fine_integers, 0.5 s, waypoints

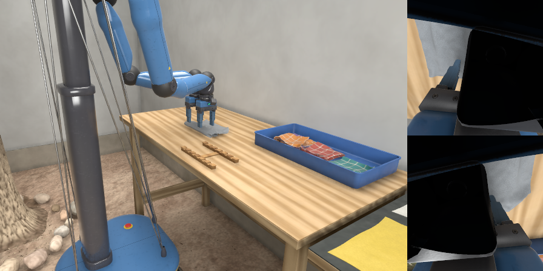R 463 -35 47, 0 0 -100, 100 -1 0, 61. L 465 75 47, 0 1 -100, -100 1 0, 64. Base. Camera -331 -1233 478, 52 79 -32, 84 -54 1
46284,-3477,4702,22290,22127,8,6095,46484,7460,4679,-22027,22293,21,6385,0,0,0

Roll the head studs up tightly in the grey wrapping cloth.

46221,-3545,4352,22265,22132,50,6595,46467,7472,4222,-22028,22294,26,6685,-6,-2,0
